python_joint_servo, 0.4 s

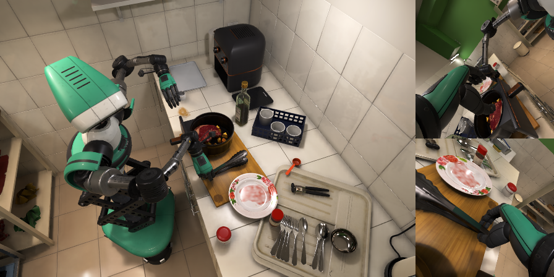R joints 116 23 -114 103 76 -96 145, 505 -95 44, 11 5 -99, 42 -91 0, 18, tips 15 28 124, 24 62 125, 7 61 124, -10 43 56, -22 41 51. L joints 125 98 -87 134 139 -58 -44, 338 177 269, 30 -37 -88, -15 89 -42, 68, tips 15 -5 124, 21 -89 125, 4 -88 125, -12 -89 122, -26 -87 110. Torso joints 243. Base. Camera 524 -754 1123, -2 63 -77, 100 -2 -4
right.servo_j([2.028, 0.398, -1.996, 1.803, 1.330, -1.671, 2.532])
right.gripper.move(0.018)
right.move_thumb(0.015, 0.028, 0.124)
right.move_index(0.024, 0.062, 0.125)
right.move_middle(0.007, 0.061, 0.124)
right.move_ring(-0.010, 0.043, 0.056)
right.move_little(-0.022, 0.041, 0.051)
left.servo_j([2.185, 1.714, -1.521, 2.344, 2.434, -1.004, -0.776])
left.gripper.move(0.068)
left.move_thumb(0.015, -0.005, 0.124)
left.move_index(0.021, -0.089, 0.125)
left.move_middle(0.004, -0.088, 0.125)
left.move_ring(-0.012, -0.089, 0.122)
left.move_little(-0.026, -0.087, 0.110)
torso.move(0.243)
base.move(0.000, 0.000, 0.000)

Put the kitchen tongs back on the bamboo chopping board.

right.servo_j([2.027, 0.397, -1.997, 1.799, 1.331, -1.670, 2.529])
right.gripper.move(0.038)
right.move_thumb(0.015, 0.018, 0.124)
right.move_index(0.024, 0.074, 0.125)
right.move_middle(0.007, 0.073, 0.125)
right.move_ring(-0.010, 0.041, 0.060)
right.move_little(-0.022, 0.040, 0.054)
left.gripper.move(0.069)
left.move_thumb(0.015, -0.005, 0.125)
left.move_index(0.021, -0.088, 0.125)
left.move_middle(0.004, -0.089, 0.125)
left.move_little(-0.027, -0.091, 0.108)
